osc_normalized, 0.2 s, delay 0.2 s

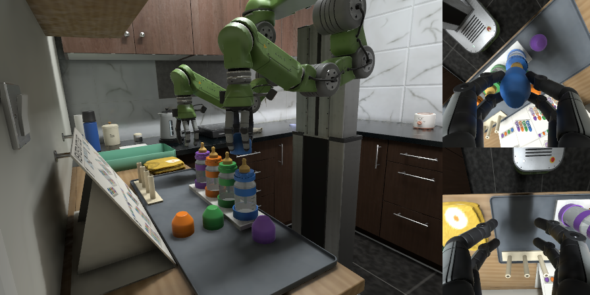R 435 -209 154, 1 0 -100, 1 100 0, 56, tips 19 -36 147, 18 36 147, -18 36 147, -18 -37 147. L 455 216 215, 1 0 -100, 68 73 1, 29, tips 19 21 145, 18 -24 145, -18 -22 145, -18 22 145. Base. Camera 804 759 354, -46 -86 -22, -87 48 -5

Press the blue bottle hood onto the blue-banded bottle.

[0.000, 0.000, 0.000, 0.000, 0.000, 0.000, 0.10, 0.000, 0.000, 0.000, 0.000, 0.000, 0.000, 0.000, 0.000, 0.000, 0.000, 0.000, 0.000, 0.000, 0.000, 0.000, 0.000, 0.000, 0.000, 0.78, 0.000, 0.000, 0.000, 0.000, 0.000, 0.000, 0.000, 0.000, 0.000, 0.000, 0.000, 0.000, 0.000, 0.000, 0.000]
